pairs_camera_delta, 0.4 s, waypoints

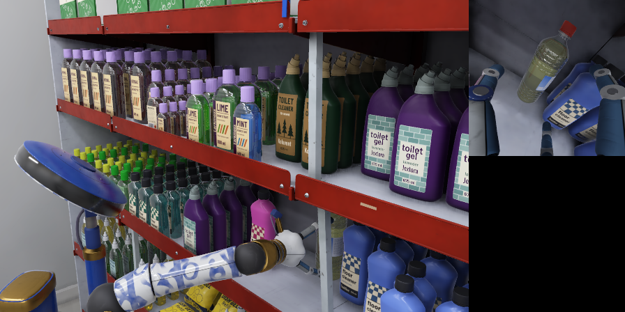R 207 230 1189, 69 -1 72, 71 18 -68, 142, tips 0 -81 146, 70 41 146, -70 40 147. Camera 696, -1 -96 -27

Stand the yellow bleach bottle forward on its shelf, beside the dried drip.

position x=+30 y=+3 z=+44 rotation rx=+0.0 ry=+9.1 rz=+2.6 grip=-15 thumb thumb_x=+0 thumb_y=+11 thumb_z=+3 index index_x=-13 index_y=-7 index_z=+3 middle middle_x=+13 middle_y=-7 middle_z=+4
